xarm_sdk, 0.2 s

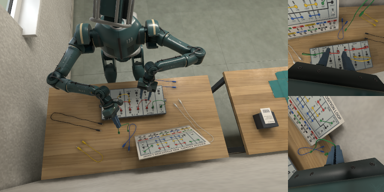R 608 -44 299, 77 31 -56, 63 -29 72, 3. L 445 126 273, 47 -17 -87, -35 -94 -1, 38. Base. Camera 782 43 1243, -33 8 -94, 11 99 4
right.set_servo_cartesian([608.1, -44.2, 299.5, 127.7, -24.8, 93.6])
right.set_gripper_position(26)
left.set_servo_cartesian([445.4, 125.6, 273.1, -179.6, -29.7, -20.7])
left.set_gripper_position(294)
base.move(0.0, 0.0, 0.0)

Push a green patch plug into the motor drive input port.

right.set_servo_cartesian([601.4, -50.0, 309.0, 135.4, -33.0, 85.4])
right.set_gripper_position(48)
left.set_servo_cartesian([445.3, 125.5, 273.2, -179.6, -29.6, -20.7])
base.move(0.0, 0.2, 0.0)
